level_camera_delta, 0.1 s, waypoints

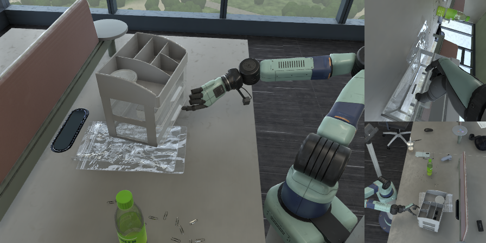R 25 690 895, -82 44 37, -41 0 -91, 48, tips 15 4 124, 16 91 126, 7 43 74, -10 41 66, -22 39 60. Camera 776, 0 66 75, 100 0 0

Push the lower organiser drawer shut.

R525485493500500500501t501499500m500500500r500500500l500500500
